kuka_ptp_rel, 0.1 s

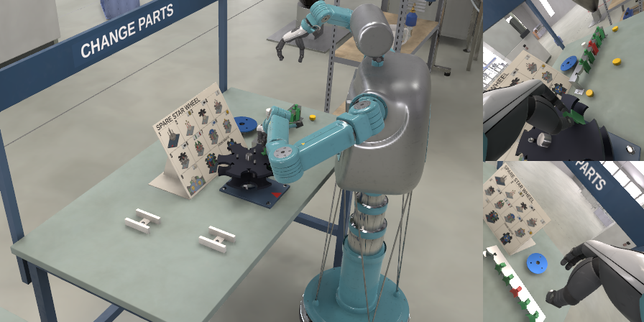R joints 100 75 -65 132 81 -91 55, 399 -299 348, 0 0 -100, 100 0 0, 60, tips 15 9 125, 21 85 125, 4 84 125. L joints 73 48 -81 128 53 -59 37, 401 85 145, 0 -4 -100, -68 73 -3, 1, tips 15 -35 124, 16 -58 125, 6 -45 62. Torso joints 370. Base. Camera -26 2002 1348, 22 -81 -54, -96 -27 1

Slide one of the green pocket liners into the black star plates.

R: GRIP(60.6)
L: GRIP(3.7)
L: SET_thumb({thumb_x -0.3, thumb_y 7.1, thumb_z 2.1})
L: SET_index({index_x -1.1, index_y -7.5, index_z 2.3})
